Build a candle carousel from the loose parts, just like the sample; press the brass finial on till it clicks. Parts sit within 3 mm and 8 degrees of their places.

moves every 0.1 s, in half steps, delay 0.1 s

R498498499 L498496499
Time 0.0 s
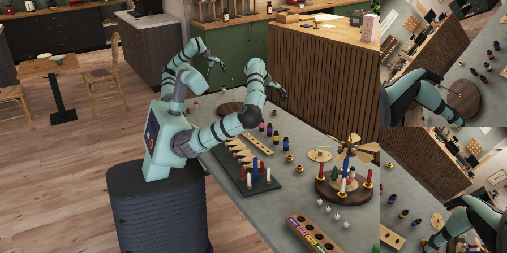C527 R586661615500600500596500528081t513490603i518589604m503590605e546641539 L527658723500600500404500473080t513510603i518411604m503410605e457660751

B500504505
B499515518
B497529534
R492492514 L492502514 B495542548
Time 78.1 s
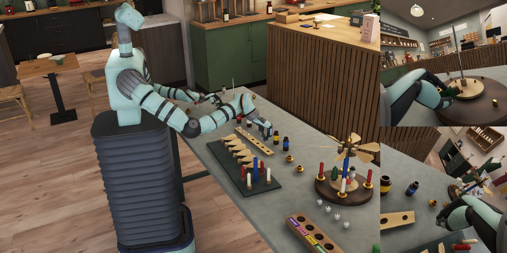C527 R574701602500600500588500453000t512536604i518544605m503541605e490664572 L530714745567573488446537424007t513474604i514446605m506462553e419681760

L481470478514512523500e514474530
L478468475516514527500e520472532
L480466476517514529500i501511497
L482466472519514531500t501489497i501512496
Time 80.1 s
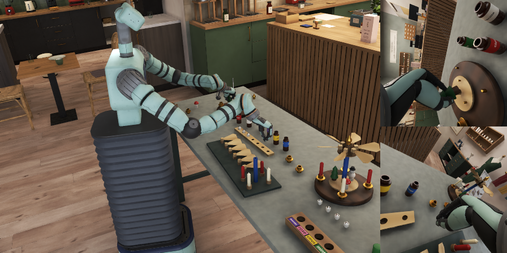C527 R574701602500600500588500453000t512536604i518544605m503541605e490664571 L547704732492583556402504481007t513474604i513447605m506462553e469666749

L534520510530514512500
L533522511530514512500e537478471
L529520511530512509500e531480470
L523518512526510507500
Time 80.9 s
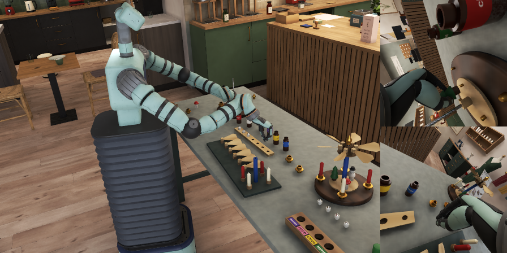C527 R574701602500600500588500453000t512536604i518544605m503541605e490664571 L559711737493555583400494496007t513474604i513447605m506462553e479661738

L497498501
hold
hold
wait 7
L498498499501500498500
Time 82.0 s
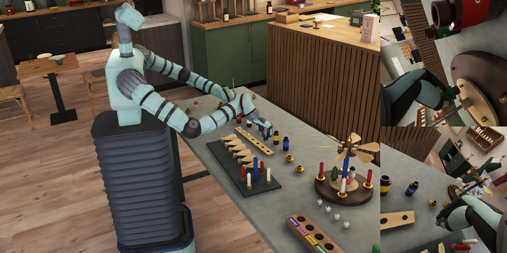C527 R574701602500600500588500453000t512536604i518544605m503541605e490664571 L559712737494555583400494496007t513474604i513447605m506462553e479661738

L499500494505500496500
L499502494505500496500
L498504496502502497500
L497508498
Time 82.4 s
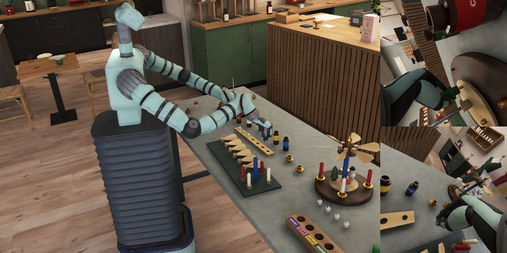C527 R574701601500600500588500453000t512536604i518544605m503541605e490664571 L559713736495553585400497497007t513474604i513447605m506462553e479662737

L497508501
L497508501
L497508501
L497504501
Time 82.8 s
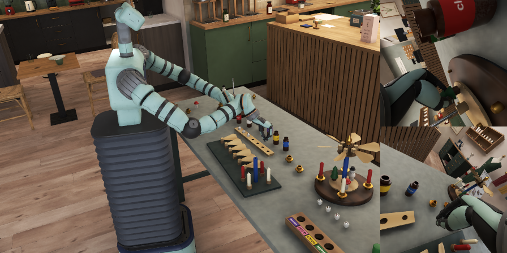C527 R574701602500600500588500453000t512536604i518544605m503541605e490664571 L559715737496553585400497497007t513474604i513447605m506462553e479663736

hold
L497498501
hold
Li502511497
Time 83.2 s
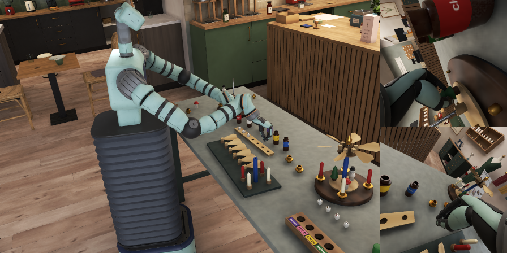C527 R574701601500600500588500453000t512536604i518544605m503541605e490664571 L559716737496553585400497497007t513474604i513447605m506462553e479663736

R490486496500496500500 Lt500494499i501505499
R477468488500488500500 Lt500501500i500500499
R464448478500478500500 L498496499i500499500
R454430469500472500500 L497496498t501502500i500499500
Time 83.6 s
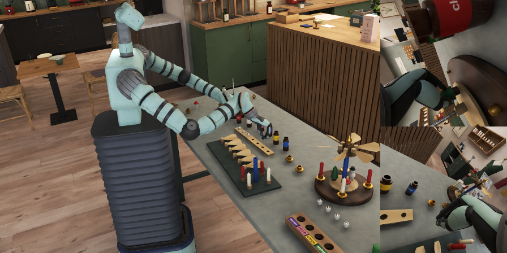C527 R569695599500600500592500461000t512536604i518544605m503541605e487664565 L559716737495553585400497497009t512476604i513445605m506462553e479663736

R449422465500468500500 L497490489t501502500i500498500
R447420464500466500500 L499482476t500503500i500497500
R447420464499468502500 L499474464t500510500i500491500m500501504
R447420464501468503500 L499468457t500509500m500502506
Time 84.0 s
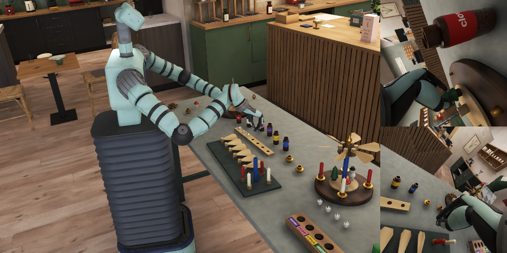C527 R558678591501600500599499485000t512536604i518544605m503541605e480659550 L559713731496553585400497497014t513479605i513441605m506463553e480663733

R447420464501466503500 L496460465493498500500m500501507
R446420466502466501500 L490450482481498500500i500498500m500500505e501490524
R447420467500466500500 L484442495472500499500m500499504e492488547
R446418469499468502500 L479434499466500498500e485490550
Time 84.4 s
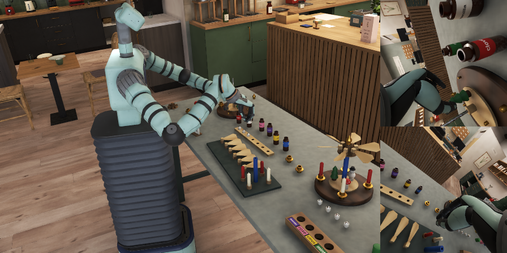C527 R547662582501600500599499510000t512536604i518544605m503541605e473650537 L558703726495563577400497497023t513486604i513435605m506464561e479662738

R445418468501468503500 L476430497464500497500e484492544
R446420466502466501500 L474430496465500499500
R447420464500466500500 L475430494465500499500
R447420464500468500500 L475430494465498499500
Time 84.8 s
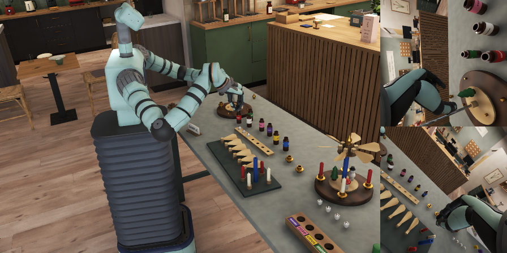C527 R536644575501600500594499535000t512536604i518544605m503541605e465640528 L553689724497582557400498498024t513486604i513435605m506463562e475660747

R454428469501470503500 L474432496465498499500
R463442477501476503500e484470488 L474434496465500499500e491492522
R475462487500486500500 L475434494463500498500e494488520
R490482496 L477434495463498498500
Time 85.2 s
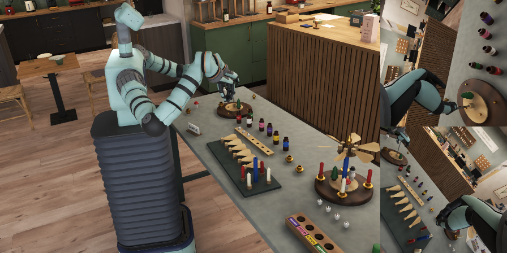C527 R528633569501600500586499551000t512536604i518544605m503541605e460633525 L548674721499594533400499498024t513486604i513435605m506463562e473659752

L476434497464500501500
L474434496464500501500
L477442495469500500500
L483454497475500498500
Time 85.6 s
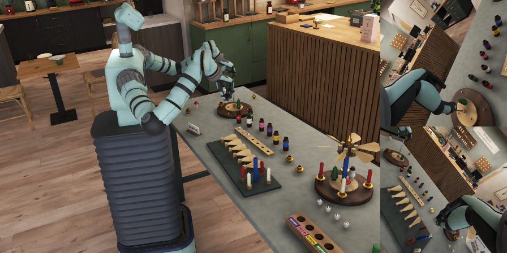C527 R528632569500600500586500551000t512536604i518544605m503541605e460633525 L543661719499600507400499498024t513486604i513435605m506463562e472657755

L488470500484500499500
L493486500
hold
hold
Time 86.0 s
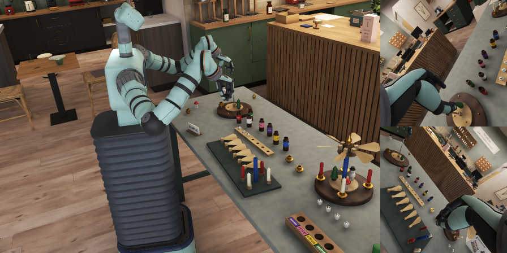C527 R528632569500600500586500551000t512536604i518544605m503541605e460633525 L542657718499600500400499498024t513486604i513435605m506463562e472656757

hold
hold
R495496504 L498498503
hold
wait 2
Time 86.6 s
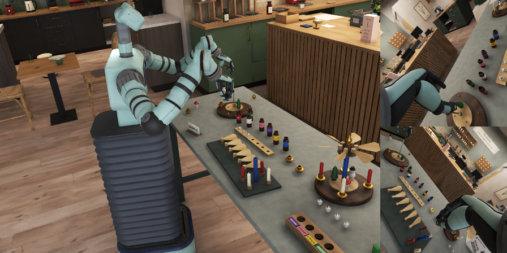C527 R528632569500600500586500551000t512536604i518544605m503541605e460632525 L542658718499600500400499498024t513486604i513435605m506463562e471656757

R497500501 L497500501
R497510501e480474487 L497510501e500492519
R499524502e464456478 L499526502e500486538
R499538502499500502500e466468483 L499540502e501492543
R499546502e473486490 L499548502e502498539
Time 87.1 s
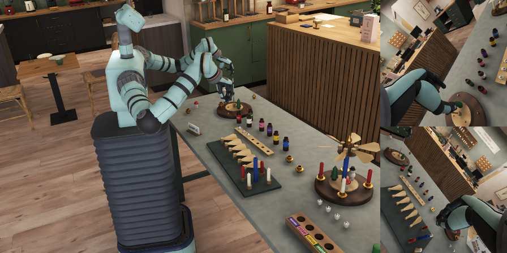C527 R528638569499600500586501551000t512536604i518544605m503541605e454626521 L542664718499600500400499498024t513486604i513435605m506463562e471654763

R499552502e480504494 L501550503499500502500e500504533
R499542502e488516497 L499540502e503508525
R497534501e496524500 L497534501e505510522
R496534500e498532499 L496534500e505508522
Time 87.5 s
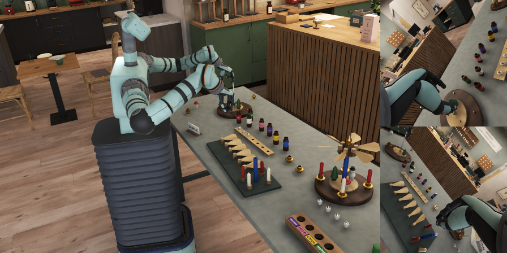C527 R529649569499600499586501551000t512536604i518544605m503541605e451630521 L542675718499600500400499498024t513486604i513435605m506463562e471656769

R494534501e498536499 L496534502e505504522
R494524501501500498500e503536499 L496524502498500499500e506498520
Re502522501 L497506501499500497500e505488515
R494496501 L496494500e503484507
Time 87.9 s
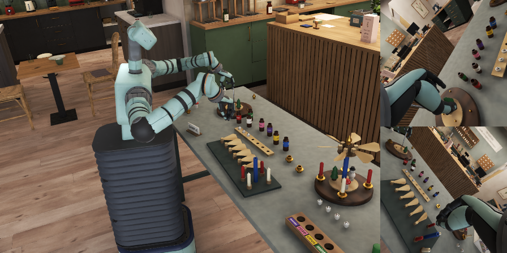C527 R528655570500600500586500551000t512536604i518544605m503541605e451637520 L542681718499600500400499498024t513486604i513435605m506463562e472655774

hold
hold
hold
hold
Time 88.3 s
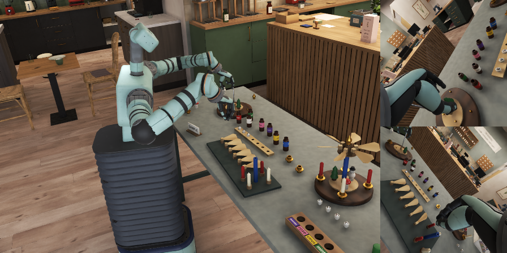C527 R528655570500600500586500551000t512536604i518544605m503541605e451637520 L542680718500600500400500498024t513486604i513435605m506463562e472654774

Le504522493
Le508548484
Le508564476
Le509566470
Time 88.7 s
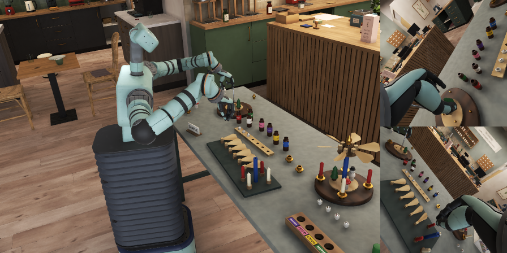C527 R528655570500600500586500551000t512536604i518544605m503541605e451637520 L542680718500600500400500498024t513486604i513435605m506463562e473662772

Le507550474
hold
hold
R497498501
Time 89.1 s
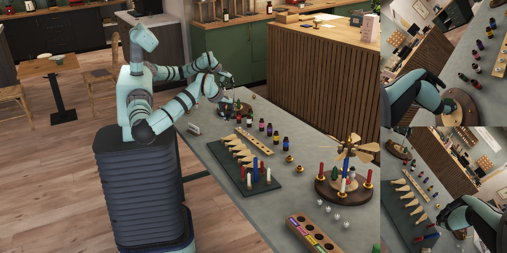C527 R528655570500600500586500551000t512536604i518544605m503541605e451637520 L542680718500600500400500498024t513486604i513435605m506463562e474668768

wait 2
Lt500501500i500498501m500500502
Lt500507501i501491502m499499514
Lt500516501i503483501m498484533
Lt500521499i505479498m498464540
Lt500518498i504484497m499454529
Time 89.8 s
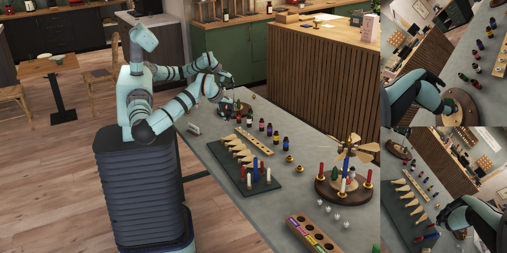C527 R528655569500600500586500551000t512536604i518544605m503541605e451637520 L542680718500600500400500498043t513496606i514423607m504458585e474668769

Lm500463513
Lm500476501
Lm500489499
Lt500496501i500503501m500500499
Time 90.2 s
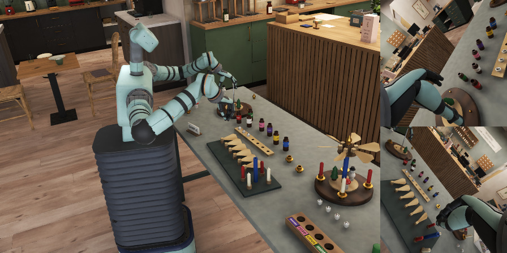C527 R528655569500600500586500551000t512536604i518544605m503541605e451637520 L542680718500600500400500498080t513510603i517411604m503414606e474668769

L488504511500504500500t500490501i500511501m500509500
L475512529500512500500t500486501i500516501m500513500
L459520547500520500500t500487500m500513500e438526532
L446528560500526500500t500489500i500510500m500511500e417532538
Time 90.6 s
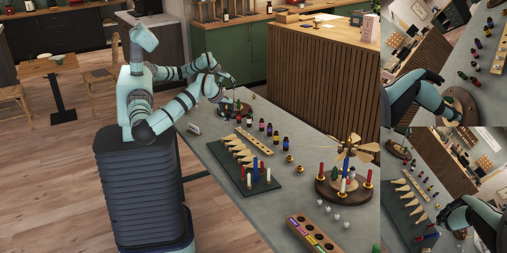C527 R528655569500600500586500551000t512536604i518544605m503541605e451637520 L538682722500600500400500505063t513499605i517424605m504422605e466671773

L439530568500528500500t500496500m500505500e406528538
L438528569500528500500t500498500i500501500m500500501e403524534
L439526571499530502500t500494500i500503500m500501500e404520525
L439526571499530502500t500497500i500501500m500502500e408520515
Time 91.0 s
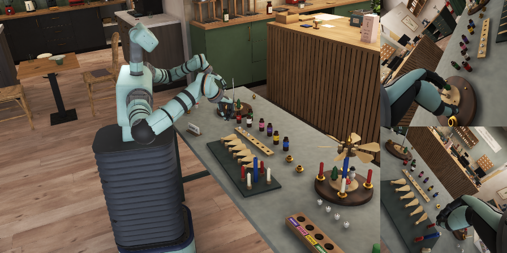C527 R528655570500600500586500551000t512536604i518544605m503541605e451637520 L525689737500600500403500526051t513492605i517430605m504428606e444677780

L438526569502528501500t500497500i500503500e413520507
L439528568502528501500t500501500i501500500e422520501
L439530568499530502500m500501500e429518496
L440532569499530502500e436518493
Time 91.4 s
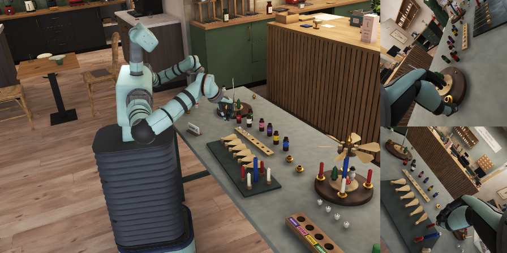C527 R528655570500600500586500551000t512536604i518544605m503541605e451637520 L512695752500600500412500547045t513489605i518432605m504431605e425681780

L441536567502530501500e445516489
L444540564502530501500e454516487
L450544554501526503500e465516488
L459548543501524503500
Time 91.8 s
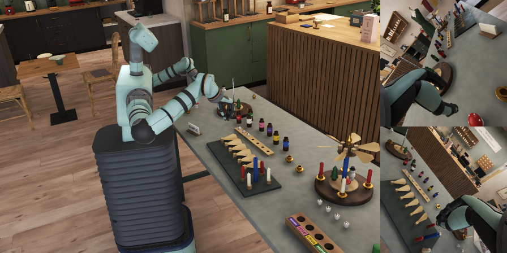C527 R528655570500600500586500551000t512536604i518544605m503541605e451637520 L499704766501600500424501566046t513490605i518431605m504431605e414685777

L473542528502518501500
L487532513502512501500
L495520504
L498506499500502500500
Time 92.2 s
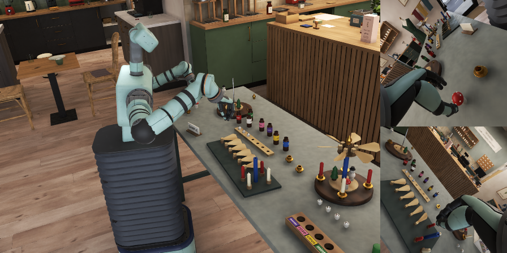C527 R528655570500600500586500551000t512536604i518544605m503541605e451637520 L494713771500600500433500574046t513490605i518431605m504431605e413688775

L498498499
hold
hold
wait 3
L499496497
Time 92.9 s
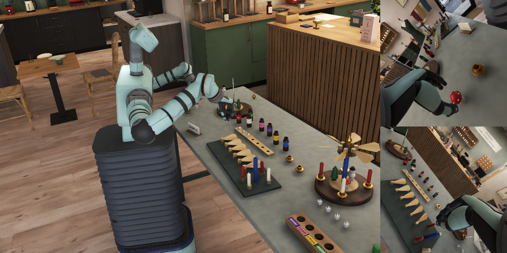C527 R528655570500600500586500551000t512536604i518544605m503541605e451637520 L494713771500600500433500574046t513490605i518431605m504431605e413688775

hold
hold
L498512499t500499500i500501500m500501500
L501528498t500498500
